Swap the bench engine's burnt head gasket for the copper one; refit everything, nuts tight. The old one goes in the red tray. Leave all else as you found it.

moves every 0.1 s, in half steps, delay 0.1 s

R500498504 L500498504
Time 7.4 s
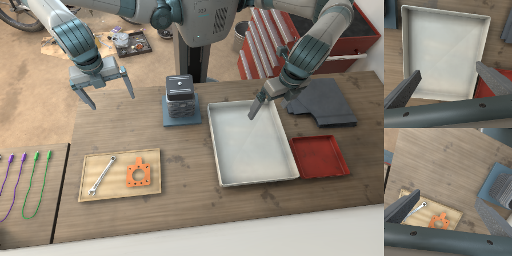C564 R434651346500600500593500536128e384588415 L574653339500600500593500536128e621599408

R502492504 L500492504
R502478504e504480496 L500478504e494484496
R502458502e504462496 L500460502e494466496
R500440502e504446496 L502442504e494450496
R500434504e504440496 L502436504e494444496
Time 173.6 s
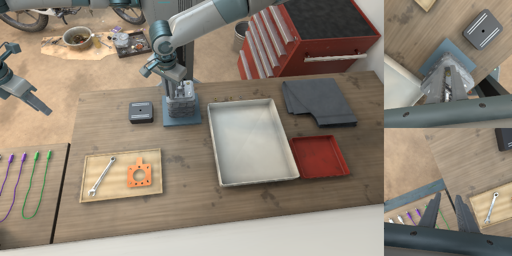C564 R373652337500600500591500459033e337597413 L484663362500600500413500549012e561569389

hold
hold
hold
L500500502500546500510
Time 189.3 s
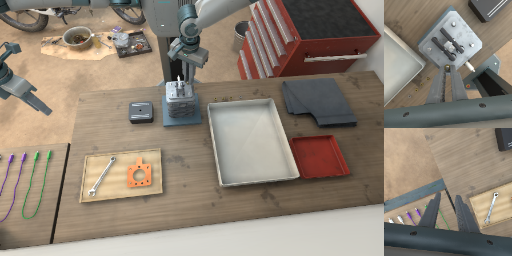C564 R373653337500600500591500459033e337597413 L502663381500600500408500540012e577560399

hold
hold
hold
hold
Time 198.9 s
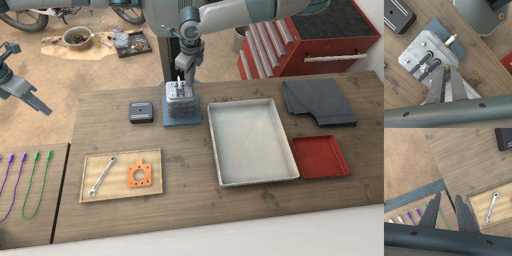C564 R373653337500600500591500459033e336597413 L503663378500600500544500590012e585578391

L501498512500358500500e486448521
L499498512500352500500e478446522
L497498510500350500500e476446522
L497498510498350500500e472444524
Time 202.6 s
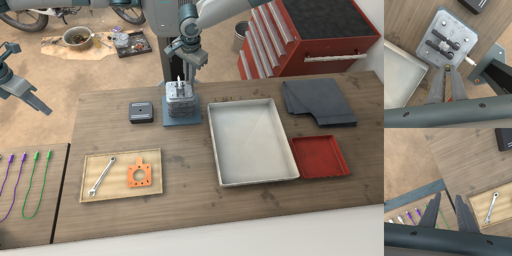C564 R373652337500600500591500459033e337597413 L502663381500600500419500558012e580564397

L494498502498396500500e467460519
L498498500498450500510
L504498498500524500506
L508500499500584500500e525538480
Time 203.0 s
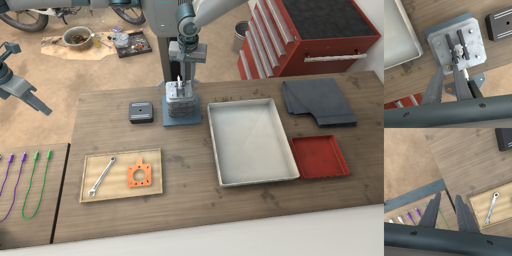C564 R373653337500600500591500459033e337597413 L501663381500600500400500510022e575557401

L512500499500624500500e536554473
L510498497500642500500e536558471
L510498495500648500500e534560471
L506498494500650500500e528560472
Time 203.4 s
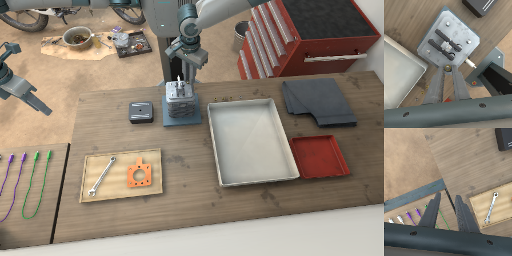C564 R373652337500600500591500459033e337597413 L503663380500600500427500569018e579563398

L506500494500650500500
L504500494500650500500
L502500494500648500500e516558475
L502498494500642500500
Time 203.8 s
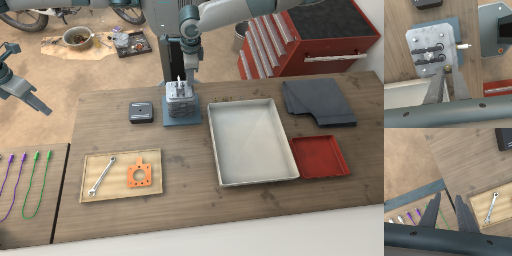C564 R373653337500600500591500459033e336597413 L503663379500600500502500600018e584573393

L500498496500602500500
L500498500500550500482
L502498504500476500500e494490502
L505500508500416500500
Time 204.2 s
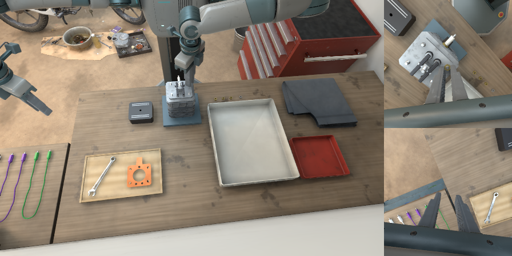C564 R373653337500600500591500459033e336597413 L503663378500600500552500586012e586579391

L503500510500376500500
L503500512500358500500e483452519
L501500512500352500500e478446522
L499500512500350500500e474444524
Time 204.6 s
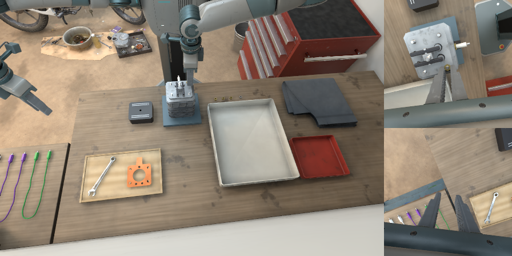C564 R373652337500600500591500459033e336597413 L503663379500600500489500599012e584574393

L497500510500350500500e470444522
L495500508500350500500e466444523
L494500506500350500500e464442525
L492500505500358500500
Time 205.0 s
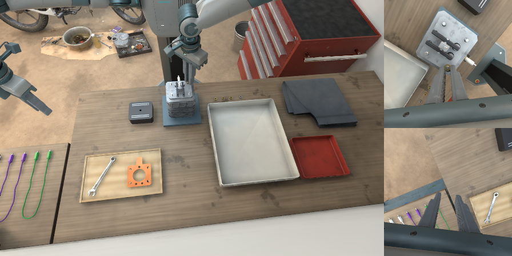C564 R373652337500600500591500459033e337597413 L502663381500600500419500558012e580564397

L496500502500396500500
hold
hold
hold
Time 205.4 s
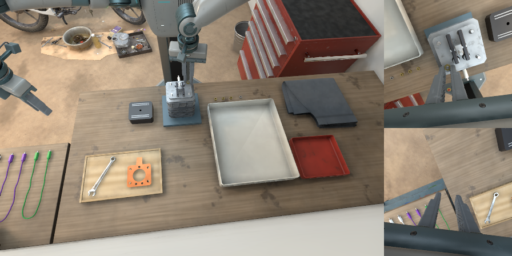C564 R373653337500600500591500459033e337597413 L501663381500600500400500509012e575557401

L502500502498498500500
hold
hold
hold
L506500500500548500510
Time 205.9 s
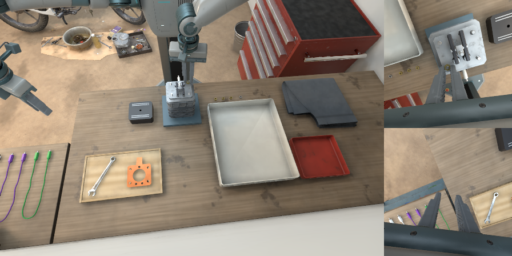C564 R373653337500600500591500459033e337597413 L501663381500600500400500505012e575556401

L508500499500594500506
L510500497500632500500e536558471
L510498497500644500500e536558471
L508498495500648500500e532556473
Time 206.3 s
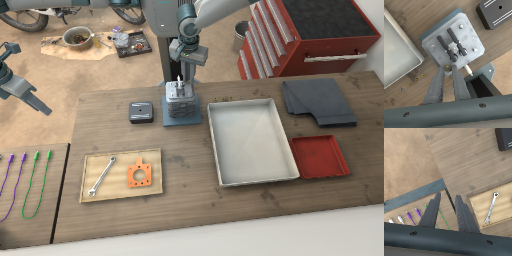C564 R373653337500600500591500459033e337597413 L502663381500600500410500543018e578562398

L506498496500650500500
L506498494500650500500
L503498492500650500500e520560474
L503498492500650500500e514554477
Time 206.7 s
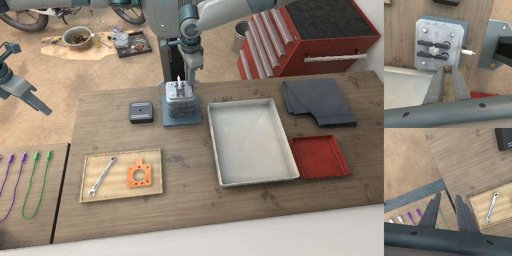C564 R373652337500600500591500459033e336597413 L503663380500600500471500596018e583571394

L501498492500642500500e510548479
L500500496500604500500
L500500500500550500482
L502498504500476500500
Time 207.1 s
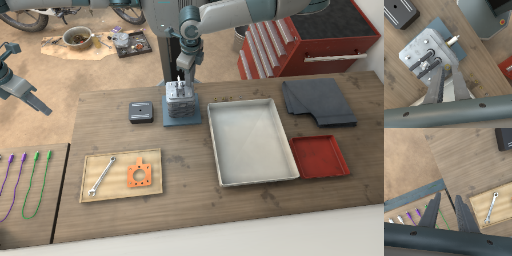C564 R373652337500600500591500459033e336597413 L503663378500600500547500589018e585579391

L503498508500414500500
L503498512500374500500e489458517
L501498512498358500500e481450519
L499498512498352500500e480446522
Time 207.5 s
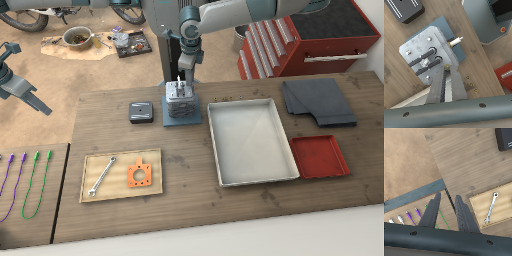C564 R373652337500600500591500459033e336597413 L503663378500600500529500596012e585576392

L497498510500352500500e476446522
L497498510500350500500e472444524
L495498508498350500500e468444525
L492498507498350500500e464444525
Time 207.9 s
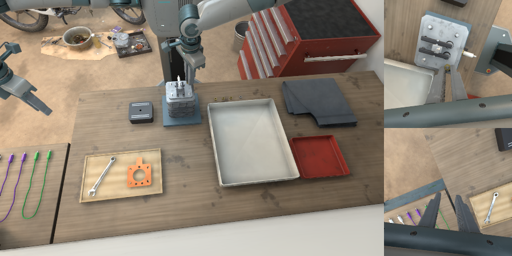C564 R373652337500600500591500459033e337597413 L503663380500600500449500586012e581567396

L492498505498358500500e460444525
L494498502498396500500
L498498500498448500510
L504498500500516500506
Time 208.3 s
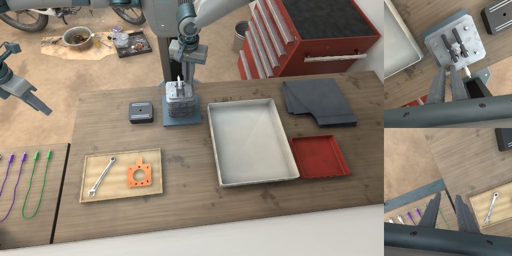C564 R373652337500600500591500459033e337597413 L502663381500600500403500522012e576558400

L508500499500570500500
L510500499500604500500e530546476
L510498499500618500500e530550476
L508498499500624500500e528550476
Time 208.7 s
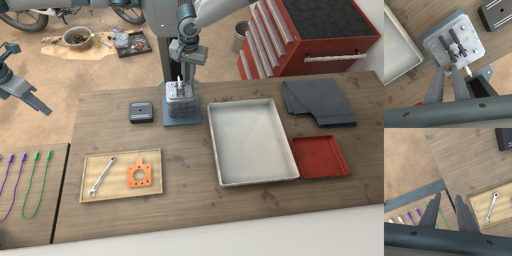C564 R373653337500600500591500459033e337597413 L502663381500600500405500530018e578561399

L506498498500618500500e524548478
L506498498500586500500
L504500500500542500482
L500498504500484500500
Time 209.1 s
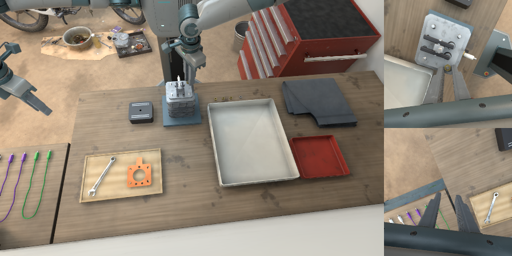C564 R373653337500600500591500459033e336597413 L503663380500600500448500585018e582568395

L500498506500438500500
L498496506500408500500
L496494506498400500500e477460518
L498494504498424500500
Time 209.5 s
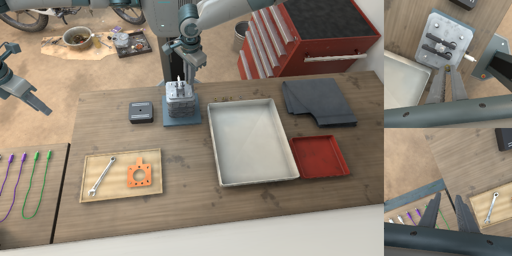C564 R373652337500600500591500459033e336597413 L503663380500600500432500573012e581566396

hold
hold
hold
L502500504500498500500
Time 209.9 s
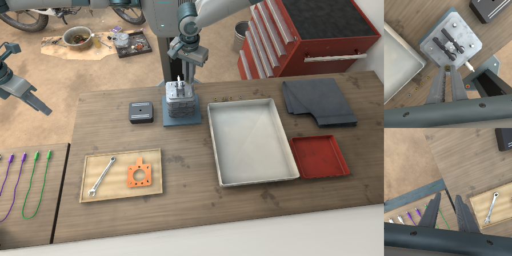C564 R373653337500600500591500459033e337597413 L502662381500600500412500547012e579562398

hold
hold
L502498502
L502496502
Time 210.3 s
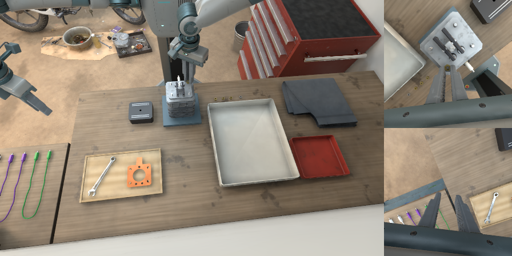C564 R373653337500600500591500459033e337597413 L502662381500600500411500546012e579562398

L502490502
L502484502
L502478502
L513470509500506500500
L531462518500516500500
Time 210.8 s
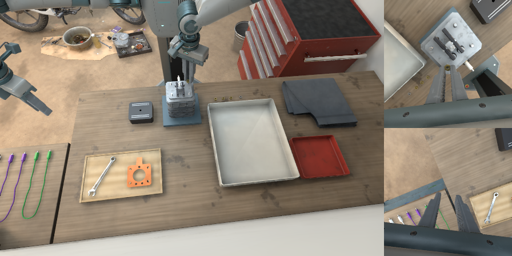C564 R373653337500600500591500459033e337597413 L502660381500600500411500547012e579561399

L561478532500532500500
L588514545500550500500e590528525
L600562553502566500500e597556513
L600606551502574500500e592580499
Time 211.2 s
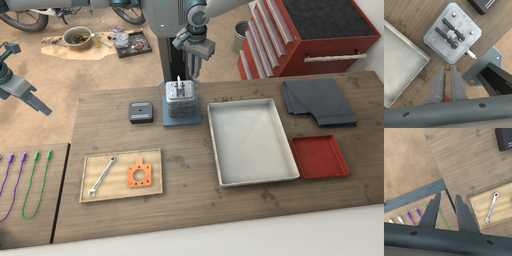C564 R373653337500600500591500459033e337597413 L509657384500600499419501559012e588562403

L592636547502578500500e581600488
L586650544500578500500e573610484
L582652544500578500500e567614487
L577648542500574500500e562612491
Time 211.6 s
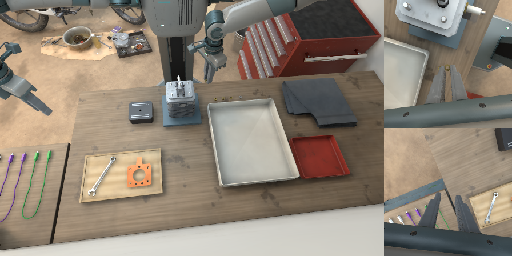C564 R374652337500600500591500459033e337597413 L523673391500600500446500584012e603576403

L565636537500562500500
L546612527498542500500
L525582516498524500500
L511550507
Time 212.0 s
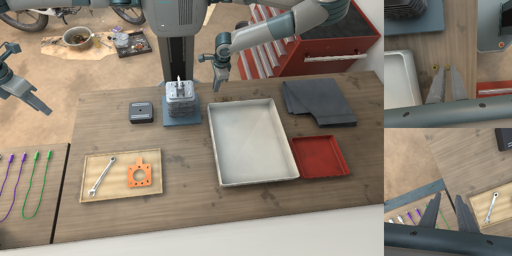C564 R373652337500600500591500459033e336597413 L535697397500600500483500598012e611593401

L504526504
L502510502
hold
L502500502500500500500
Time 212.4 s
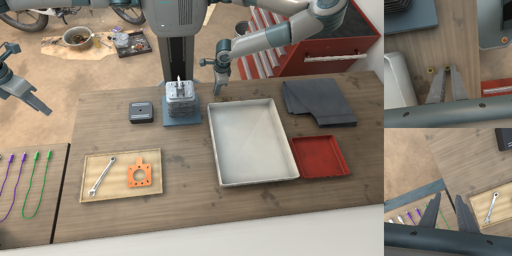C564 R373653337500600500591500459033e336597413 L537706398500600500490500599012e612599400

hold
hold
L502500502500500500510
L502500502500500500506
hold
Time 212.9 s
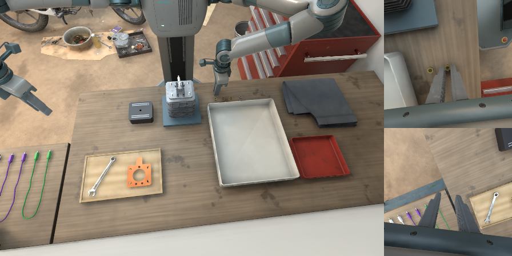C564 R373653337500600500591500459033e336597413 L537706398500600500490500599021e612599400

hold
L500496502
L500484502
L500464502e501468510
L500426502500504500500e504438524
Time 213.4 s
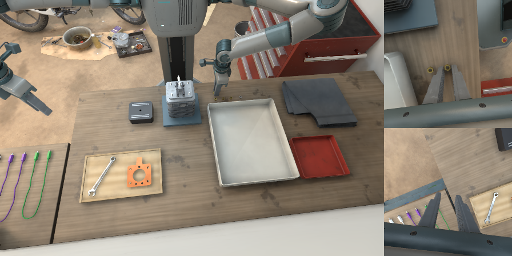C564 R373653337500600500591500459033e336597413 L537706398500600500490500599018e612598400

L496388500500510500500e503414536
L485358493500532500500e497398542
L473342486500554500540
L458338477500578500540
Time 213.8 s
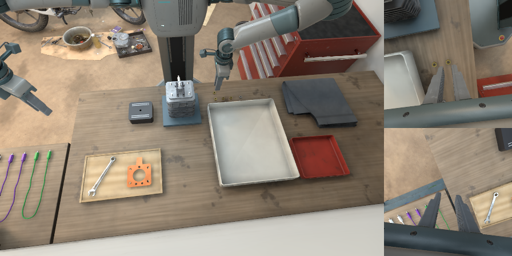C564 R373652337500600500591500459033e336597413 L536691397500600500496500600018e613586405

L446340470500594500540
L429352461500604500540e448438496
L414366450500606500540
L395390440500608500517
